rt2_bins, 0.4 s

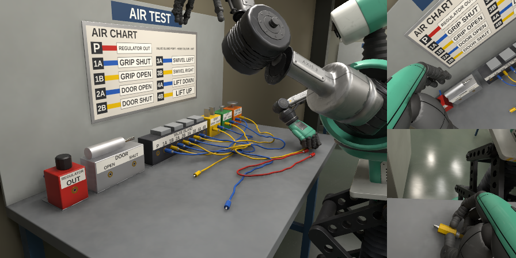R 263 -304 5, -15 -35 -92, -91 41 0, 2, tips 18 34 106, 19 58 108, 6 44 69, -10 40 61, -21 40 55. L 470 239 487, 0 0 -100, -100 0 0, 96, tips 15 12 123, 21 -106 124, 4 -106 125, -13 -107 122, -28 -104 102. Base. Camera 35 917 404, 54 -80 -27, -83 -56 0

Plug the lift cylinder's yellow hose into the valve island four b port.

0 128 128 157 128 128 128 255 126 119 135 126 136 135 128 128 124 128 128 126 127 129 126 128 128 128 128 128 128 0 128 128 128 128 128 128 128 128 128 128 128 128 128 128 128 128 128 128
